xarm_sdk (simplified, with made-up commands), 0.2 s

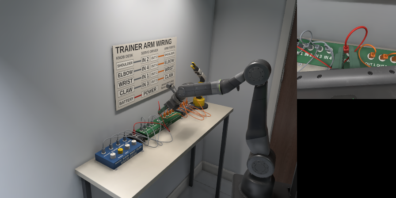R 611 -155 923, 72 -7 -69, -9 -100 0, 11. Base. Camera 247 1079 1463, 32 -89 -34, -94 -33 -1
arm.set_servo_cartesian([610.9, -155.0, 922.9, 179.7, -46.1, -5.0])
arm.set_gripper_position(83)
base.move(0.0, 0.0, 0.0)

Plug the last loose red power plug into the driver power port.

arm.set_servo_cartesian([612.1, -153.1, 923.1, 180.0, -46.2, -15.2])
arm.set_gripper_position(0)
base.move(-0.1, -0.1, 0.0)
